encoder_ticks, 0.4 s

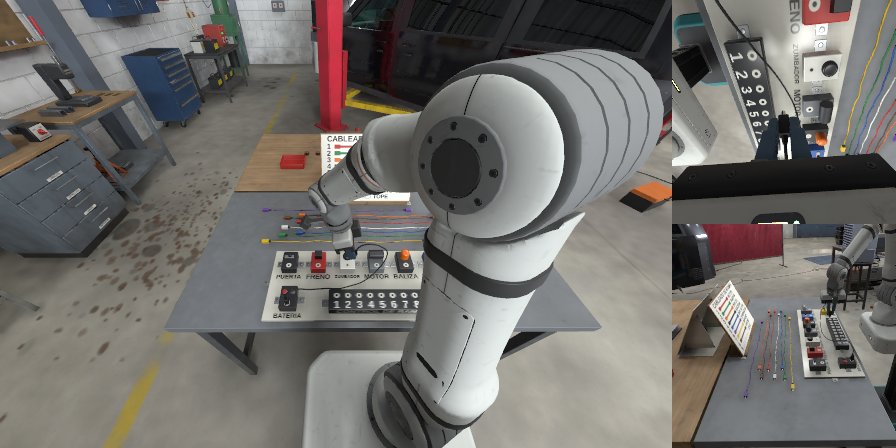R joints -26 7 128 -18 53 129, 395 104 1040, 0 -28 -96, 100 0 0, 13. Torso joints 528. Base. Head 0 46. Camera 4 150 1561, 70 0 -72, 0 -100 0
1747,2129,3507,1840,2656,3513,13,528,0,0,2048,2047,2570

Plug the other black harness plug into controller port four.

1690,2199,3624,1644,2648,3749,0,528,0,0,2048,2047,2570
